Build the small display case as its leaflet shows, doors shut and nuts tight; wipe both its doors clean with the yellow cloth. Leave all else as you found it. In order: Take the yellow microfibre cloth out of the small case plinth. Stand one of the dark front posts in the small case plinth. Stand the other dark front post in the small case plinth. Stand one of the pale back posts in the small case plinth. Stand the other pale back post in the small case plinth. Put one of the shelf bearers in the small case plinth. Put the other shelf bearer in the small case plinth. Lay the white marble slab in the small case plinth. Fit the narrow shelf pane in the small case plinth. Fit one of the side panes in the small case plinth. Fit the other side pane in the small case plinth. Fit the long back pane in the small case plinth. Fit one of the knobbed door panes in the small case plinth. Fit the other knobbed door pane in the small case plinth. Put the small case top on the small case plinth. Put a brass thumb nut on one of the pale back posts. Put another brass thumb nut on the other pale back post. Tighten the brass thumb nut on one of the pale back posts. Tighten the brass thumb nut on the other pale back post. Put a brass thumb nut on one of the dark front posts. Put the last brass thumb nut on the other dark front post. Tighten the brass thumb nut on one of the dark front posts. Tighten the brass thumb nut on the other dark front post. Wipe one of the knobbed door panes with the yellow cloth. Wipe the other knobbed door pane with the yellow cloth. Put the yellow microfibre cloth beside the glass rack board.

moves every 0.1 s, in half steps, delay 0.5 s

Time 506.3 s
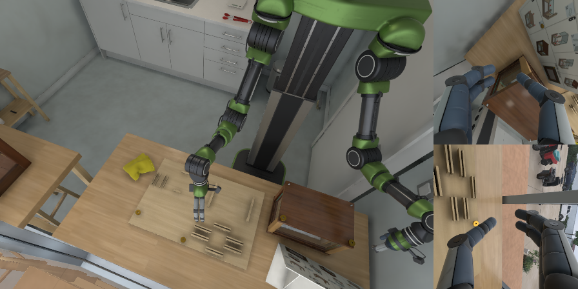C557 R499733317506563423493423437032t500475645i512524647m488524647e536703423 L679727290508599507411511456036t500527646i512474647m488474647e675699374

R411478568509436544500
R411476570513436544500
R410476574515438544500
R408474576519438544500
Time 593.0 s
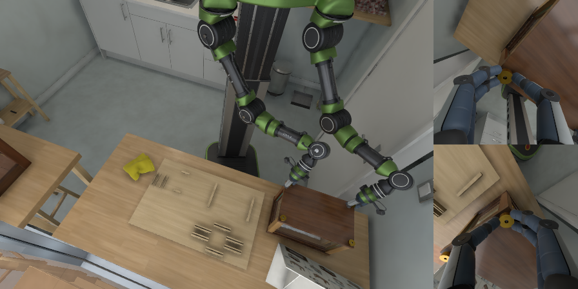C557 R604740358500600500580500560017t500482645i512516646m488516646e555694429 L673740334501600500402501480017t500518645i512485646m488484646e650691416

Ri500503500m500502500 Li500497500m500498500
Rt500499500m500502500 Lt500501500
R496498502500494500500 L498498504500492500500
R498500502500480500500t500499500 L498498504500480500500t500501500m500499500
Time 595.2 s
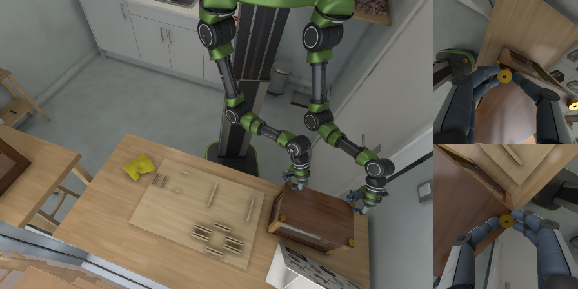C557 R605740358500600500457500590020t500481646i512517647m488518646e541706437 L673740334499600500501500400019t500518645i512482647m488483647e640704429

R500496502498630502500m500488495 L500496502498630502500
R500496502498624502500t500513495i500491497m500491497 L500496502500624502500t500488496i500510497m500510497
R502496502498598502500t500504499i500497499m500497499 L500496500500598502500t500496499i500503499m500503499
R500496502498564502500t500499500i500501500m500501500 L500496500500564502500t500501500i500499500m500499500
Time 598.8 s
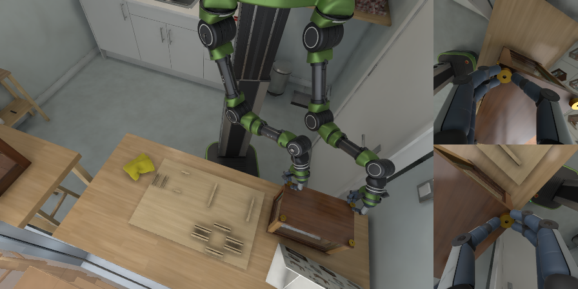C557 R605740358499600500461499592016t500483644i512515646m488516646e542705437 L673740334500600500496500400016t500517644i512484646m488484646e640704429

R498496502500562500500 L500496500498564502500
R498496502500546500500m500486495 L500496500500548500500
R498498502500496500500 L498498502500494500500
hold
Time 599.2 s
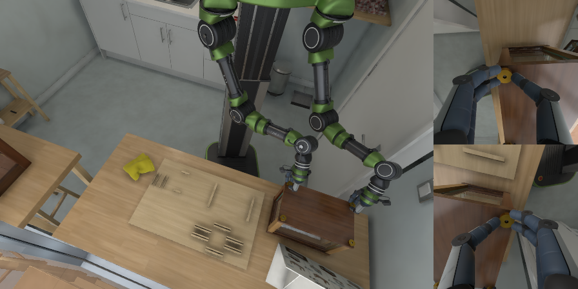C557 R604740358500600500512500599015t500483644i512515646m488516646e547703436 L673740334500600501448501415016t500517644i512484646m488485646e645700425

hold
hold
hold
L500498502500508500500
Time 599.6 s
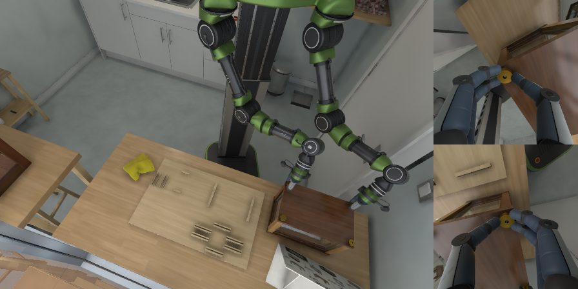C557 R604740358500600500549500587015t500483644i512515646m488516646e551699433 L673740334500600500419500442016t500517644i512484646m488485646e648696421

L500496502500520500500
L500496500500544498500
L500498500500566498500
L500498500500582500500
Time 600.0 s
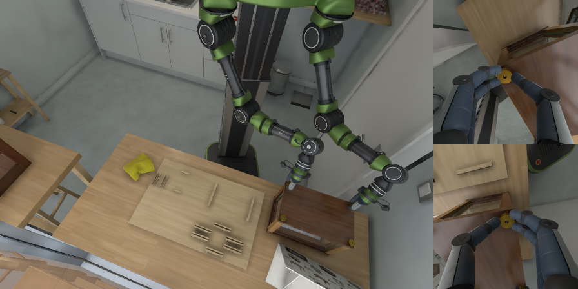C557 R604740358500600500543500590016t500483644i512515646m488516646e550700433 L673740334500600500424500435016t500517644i512484646m488485646e647697422

L500498502500586502500
L500496502500566502500
L500496502500542500500
L498498502500488500500
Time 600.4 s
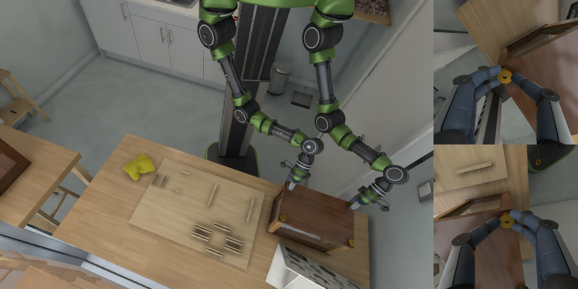C557 R604740358500600500542500591016t500483644i512515646m488516646e550700433 L673740334500600500418500442016t500517644i512484646m488485646e648696421

hold
hold
hold
hold
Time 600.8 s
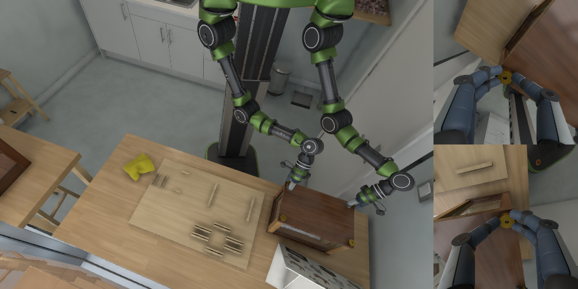C557 R604740358500600500542500591016t500483644i512515646m488516646e550700433 L673740334500600500402500481015t500518644i512486646m488485646e651689414

R498498502500492500500t500512496i500491497m500490497 L498498502500494500500t500490496i500506498m500509497
R498498502500486500500t500503499i500498499m500498499 L498498502500486500500t500498499i500501499m500502499
R498498502500480500500t500499500i500501500m500501500 L498498502500480500500t500501500i500499500m500499500
R498498502498478500500t500498500i500502500m500502500 L498498504498478500500t500502500i500498500m500498500
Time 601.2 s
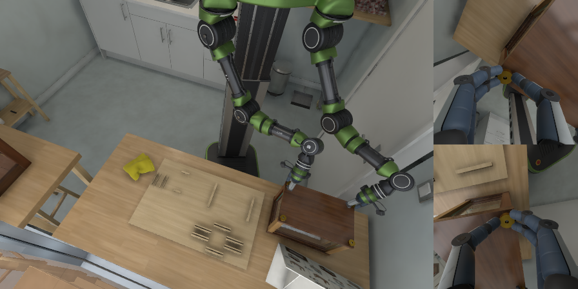C557 R604740358500600500542500591016t500483644i512515646m488516646e550700433 L673740334500600500403500476015t500518644i512486645m488485646e651690415

Rt500497500i500503500m500503500 L498498504498484500500t500503500i500496500m500497500
R498500502500490500500t500496500i500503500m500504500 Lt500505500i500493500m500494500
Ri500503500 Lt500506501i500492501m500494500
Rt500499500i500503500m500503500 Lt500503501i500495501
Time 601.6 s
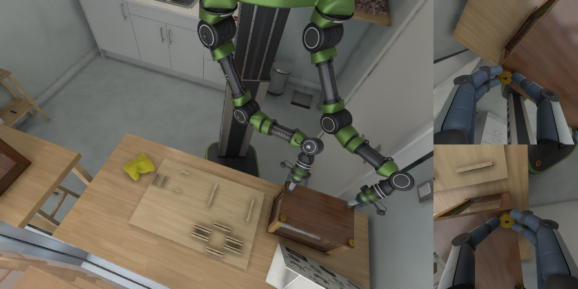C557 R604740358500600500539500592017t500482644i512516646m488516646e550700434 L673740334500600501404500473016t500518645i512486646m488484646e651690415

Rt500499500i500503500m500502500 Lm500498500
Rt500498501i500503500m500502500 Li500499500
hold
hold
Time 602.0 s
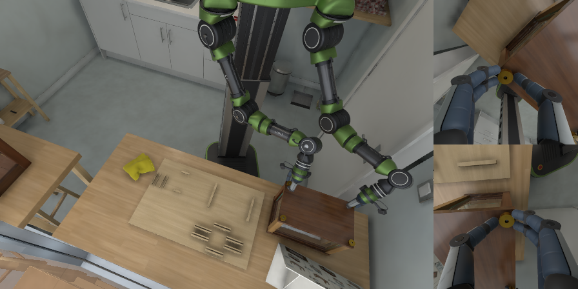C557 R604740358500600500530500595023t500479644i512519646m488520646e549701435 L673740334500600500407500464024t500522645i512482646m488480647e650692417

Rt500499500
R496500502
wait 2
R498486502 L498486502
R498472502 L498470502
R498450502 L498450502
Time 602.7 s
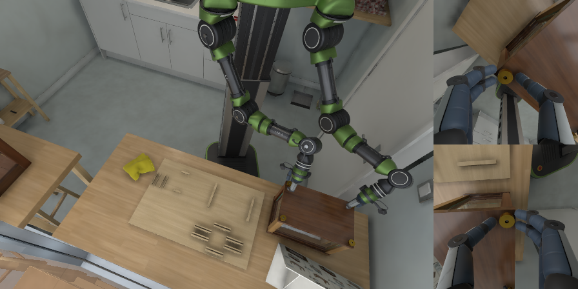C557 R604740358500600500530500596031t500475645i512524646m488524647e549701434 L673740334500600500407500463032t500525646i512476646m488476647e650692417

R494440504 L494440502
R474452509504504500500 L474446501504502500500
R446478517510508502500 L448460503508504502500t500504500i500496500m500496500
R415510526516514504500 L420478500512506504500t500512500i500488500m500488500
R391530534522516504500 L396492500514508504500t500511500m500489500
R371546543524520501500 L370502499516508504500
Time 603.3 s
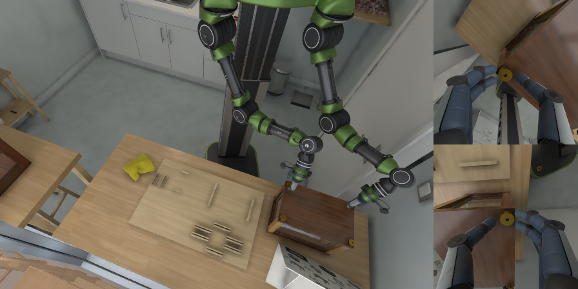C557 R604737358500600500530500596031t500475645i512524646m488524647e549701434 L673737334500600500407500463032t500525646i512476646m488476647e650692417

R357554551526524499500 L352508503518508502500
R349560559524528495500 L338510505520508500500
R345560565522530492500 L330512506520510498500
R344558573520530490500 L326512508518508496500
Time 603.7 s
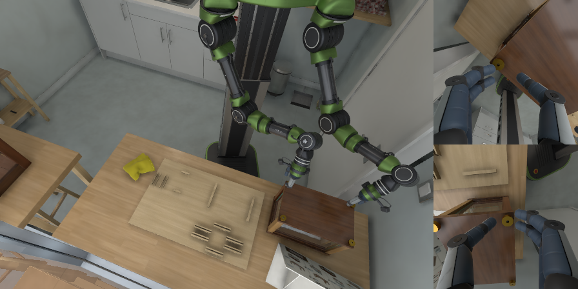C557 R598732360499600504533497594031t500475645i512524646m488524647e547702434 L667730334499600503406500465040t500529646i512472646m488472647e648691415

R348558581516530492500 L324512512516506496500
R358558593512530492500 L324512514512504494500
R368558607508528496500 L322510516510504492500
R379556622506526500500 L324510518506504490500
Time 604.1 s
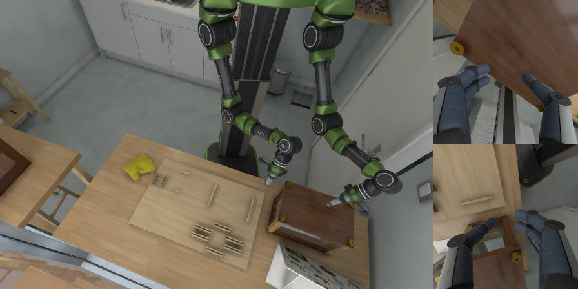C557 R576740367501598518544484588031t500475645i512524646m488524647e534709439 L645731333498599513405502469054t500536646i512465646m488465647e639692413

R391556632504522502500 L323510522504502490500
R399550640504520506500 L325510526500500492500
R403544644502518510500 L327512530498500492500
R405534646502516514500 L335514533496500492500
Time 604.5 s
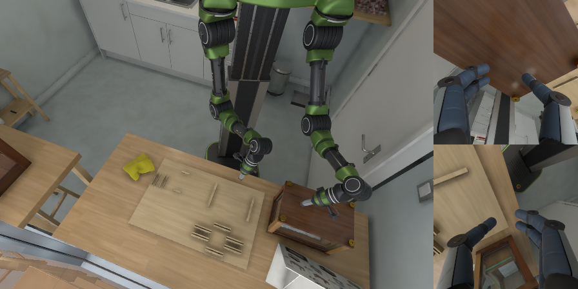C557 R552750378510596526557473577031t500475645i512524646m488524647e520716452 L617733334501597522404507473055t500537646i512465646m488465647e626693411

R405528648502514516500 L343514535494502494500
R405520650502512518500 L367510533494502496500
R405514650504510520500 L395508528494500498500
R409506652506508522500 L434504521
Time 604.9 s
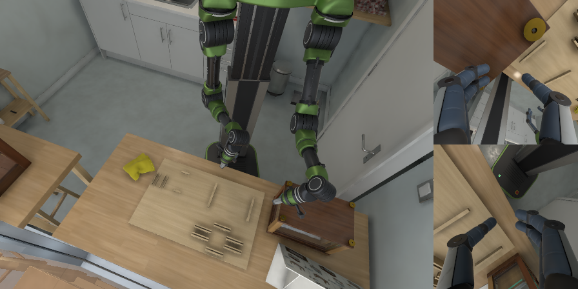C557 R533759398513595527567471568031t500475645i512524646m488524647e509719475 L589735336507596526404513475055t500537646i512465646m488465647e612693411

R413500652505506524500 L468502511496500500500
R417494650507504526500
R423490642507502526500
R435486623510500522500
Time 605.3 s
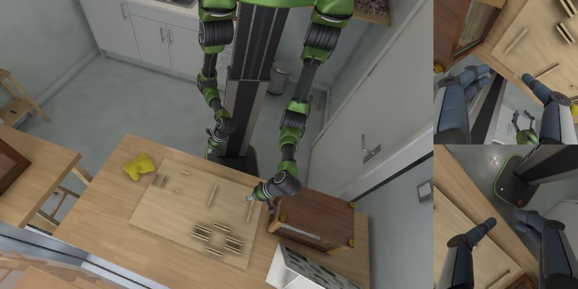C557 R517764421508596526575476562031t500475645i512524646m488524647e502714501 L563737341511596524405517476055t500537646i512465646m488465647e600692414

R450486599508498518500
R469488563
hold
R494496514
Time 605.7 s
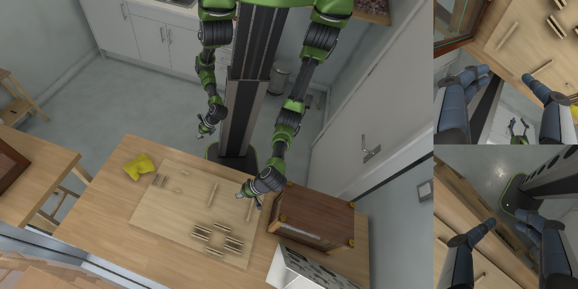C557 R501765446498596529580484558031t500475645i512524646m488524647e498703524 L555738343512597522405518475055t500537646i512465646m488465647e596692415

hold
hold
hold
R502500502
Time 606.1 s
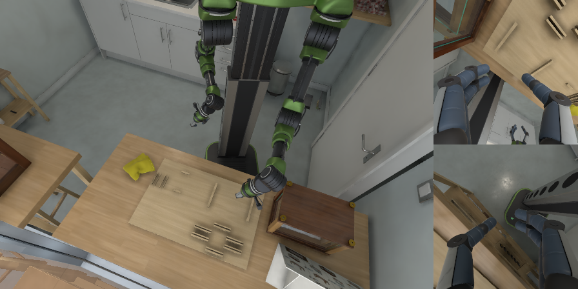C557 R491763463488594533581491558031t500475645i512524646m488524647e498691538 L555738343512597521405517475055t500537646i512465646m488465647e596692415

hold
R506500500 L504500502
R506500500
hold
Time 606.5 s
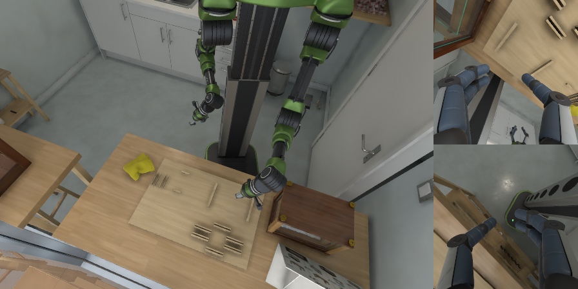C557 R490763464487594533581491558031t500475645i512524646m488524647e498690539 L555738343512597521405517475055t500537646i512465646m488465647e596692415

R504500502
hold
hold
hold
B500499498
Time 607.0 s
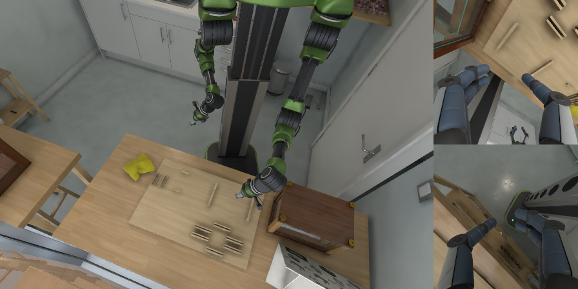C557 R491763464487593533581491558031t500475645i512524646m488524647e497690539 L555738343512597521405517475055t500537646i512465646m488465647e596693415

B499492491
L502498502 B498480478
R496502502500500500500 B497467464
L488498504500500498500 B496457452
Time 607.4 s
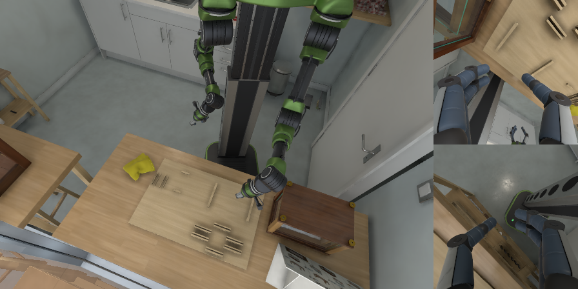C557 R491763464487593533581491558031t500475645i512524646m488524647e496690539 L555738343512597521405517475055t500537646i512465646m488465647e596693415

R486504504 B495449443
B494445439
B494444438
B494447440
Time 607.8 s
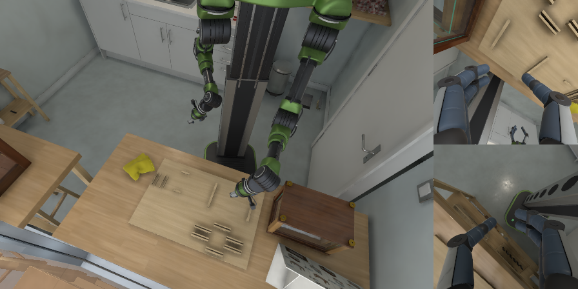C557 R486762468487593534584492554031t500475645i512524646m488524647e493690541 L545738344512597521404516479055t500537646i512465646m488465647e590693414

L508496504 B494452445
B495460455
B497471467
B499484481
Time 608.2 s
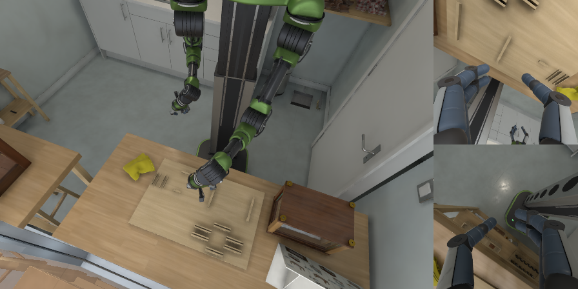C557 R459763484494593535591491539031t500475645i512524646m488524647e482690554 L496738351517597519402518496055t500537646i512465646m488465647e557692413

hold
hold
hold
hold
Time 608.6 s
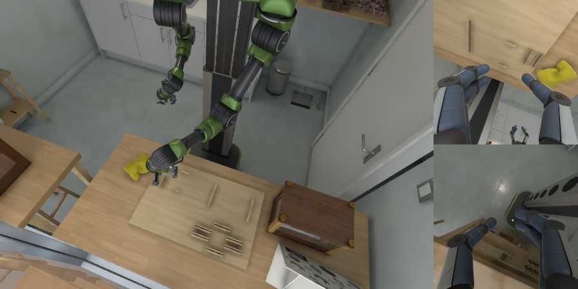C557 R439763502499593536596491525031t500475645i512524646m488524647e470690569 L456738366519597516402518511055t500537646i512465646m488465647e524693418

hold
hold
hold
hold
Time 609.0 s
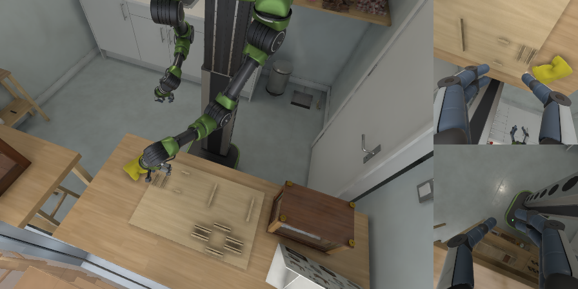C557 R438763504500593536597491523031t500475645i512524646m488524647e468690572 L452738368519597516402517513055t500537646i512465646m488465647e517693419

hold
hold
hold
hold
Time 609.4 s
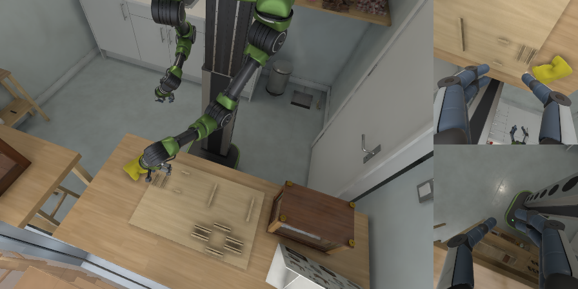C557 R437763505500593536597491523031t500475645i512524646m488524647e470690572 L451738368519597516402517513055t500537646i512465646m488465647e517693419

hold
R502502502 L502500502
R502510500e500512500 L502510500e500510500
R502524500e500528498 L504524500e500526500
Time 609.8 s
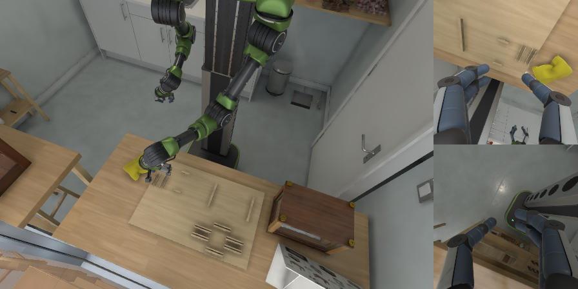C557 R438763504500593536597491523031t500475645i512524646m488524647e469690572 L452738368519597516402517513055t500537646i512465646m488465647e517693419

R502542500e502544498 L504542500e500542500
R502556502e500554498 L502556502e500552500
R502566502e500558498 L502566502e500556500
R502564502e500558498 L502564502e500556500
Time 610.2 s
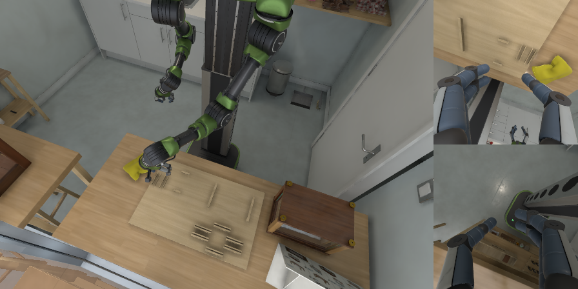C557 R438763505500593536597491523031t500475645i512524646m488524647e469690572 L452738368519597516402517513055t500537646i512465646m488465647e517693419

R502560502e500558498 L502560502e500556500
R502556500e500556500 L502554502e500556500
R502554500e500556500 L502554502e500556500
R502554500e500556500 L502552502e500554500
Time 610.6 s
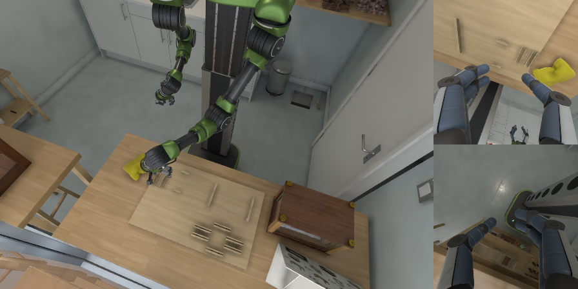C557 R438770504500593536597491523031t500475645i512524646m488524647e470696571 L452745368519597516402517513055t500537646i512465646m488465647e517698419

R502552502e500556500 L502552500e500554500
R502552502e500556500 L502552500e500556498
R502556502e500558500 L502554500e500556500
R502556500e500558500 L502554502e500556500
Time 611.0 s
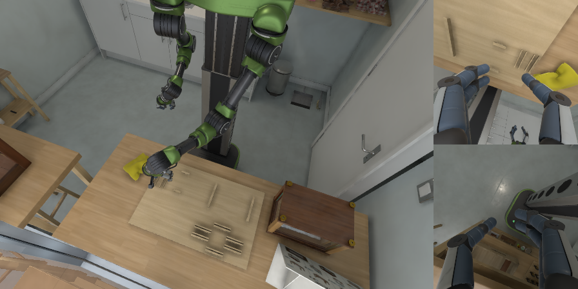C557 R438780504500593536597491523031t500475645i512524646m488524647e470705571 L452755368519597516402517513055t500537646i512465646m488465647e517707420

R502552500e500556500 L502550502e500556500
R502540500e500552502 L502538502e500552498
Re500536502 L502524502e500536498
R502510502
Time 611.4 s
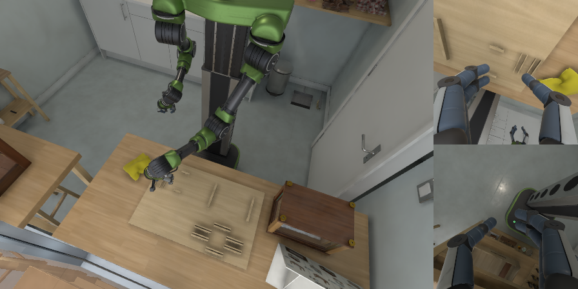C557 R438789504500593536597491523031t500475645i512524646m488524647e470714571 L452764368519597516402517513055t500537646i512465646m488465647e517716420

hold
hold
L482502516498500502500
L459504531496502504500
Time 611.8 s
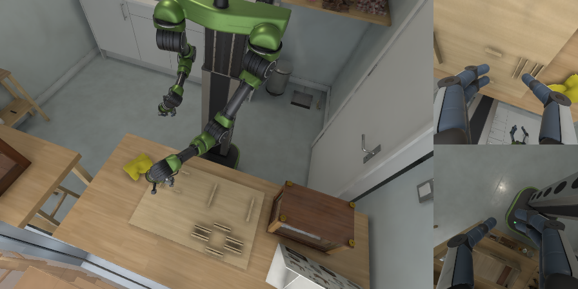C557 R438797504500593536597491523031t500475645i512524646m488524647e469723571 L452772368519597516402517513055t500537646i512465646m488465647e517725420

L429506553492502506500
L409506568490504508500
L390506586488506510500
L380504598486506512500
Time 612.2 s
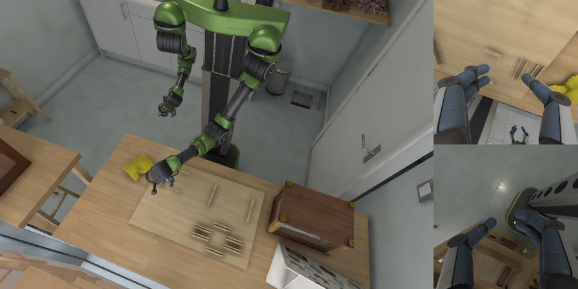C557 R438798504500593536597491523031t500475645i512524646m488524647e470725572 L452773368519597516402517513055t500537646i512465646m488465647e517727419

L376502605486508516500
L378500607488508518500
L388500606490508520500
L400504598492508520500
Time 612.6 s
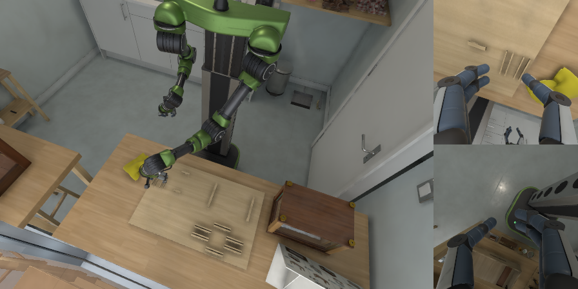C557 R438798504500593536597491523031t500475645i512524646m488524647e470725572 L440774376517598511402515513055t500537646i512465646m488465647e513727423

L424522578496508518500
L449538555498506514500
L475550531
L490550514
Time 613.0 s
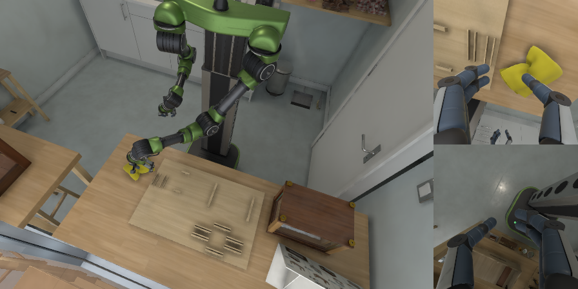C557 R437798504500593536597491523031t500475645i512524646m488524647e470725572 L419775392510599503402509517055t500537646i512465646m488465647e505726431

L500536506
hold
hold
hold
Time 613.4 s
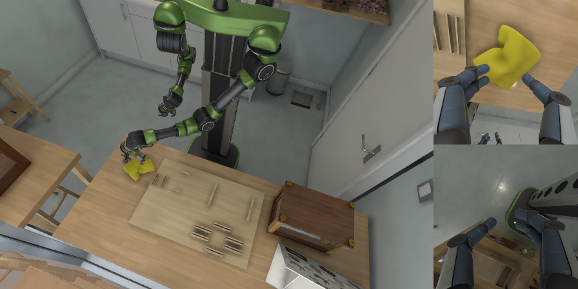C557 R437798505500593536597491523031t500475645i512524646m488524647e470725572 L406778404501600500402501520055t500537646i512465646m488465647e501725437

hold
L502498500
hold
L502504500
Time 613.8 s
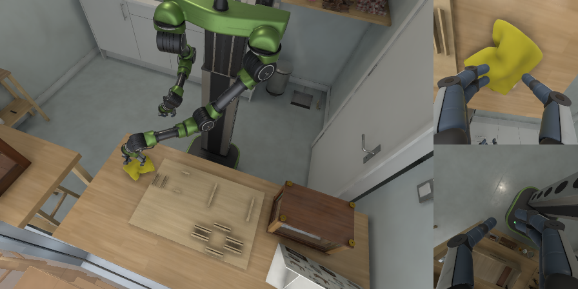C557 R437798504500593536597491523031t500475645i512524646m488524647e470725572 L406784405500600500402500521055t500537646i512465646m488465647e501725438

L502512500
L502526500
L500538500
L502544500
L500540500
L502530502
L502516502
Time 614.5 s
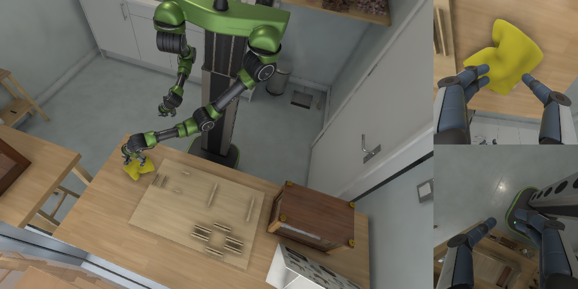C557 R437798504500593536597491523031t500475645i512524646m488524647e470725572 L406785405500600500402500521055t500537646i512465646m488465647e501725438

hold
hold
hold
hold
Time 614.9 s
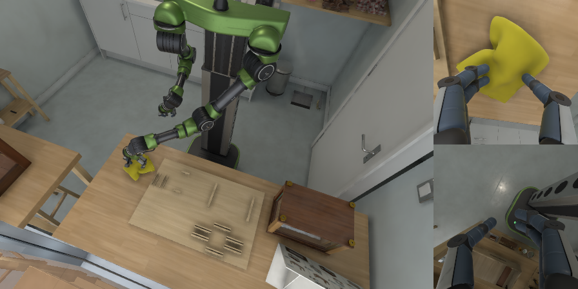C557 R437798504500593536597491523031t500475645i512524646m488524647e470725572 L405792404500600500402500521055t500537646i512465646m488465647e500724438

hold
L502498500
L502498498
hold
hold
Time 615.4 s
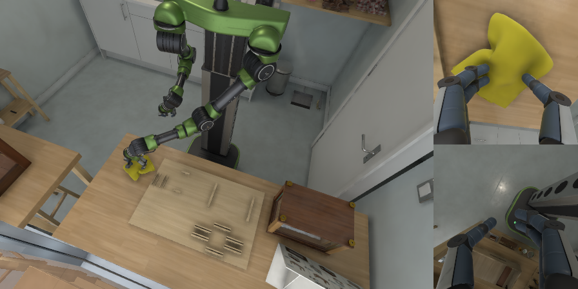C557 R437798504500593536597491523031t500475645i512524646m488524647e470725572 L405794405500600500402500521055t500537646i512465646m488465647e500724437

hold
L502500502
L502504502
L502508504498498500500
L502512504
L504514504
L504514502
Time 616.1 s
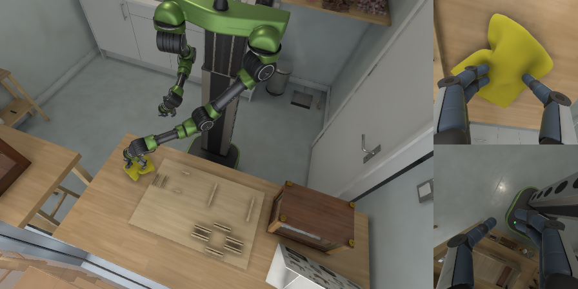C557 R437798504500593536597491523031t500475645i512524646m488524647e470725572 L405794404500600500402500521055t500537646i512465646m488465647e499724437

L502498500
L502496502
Li500500501
hold
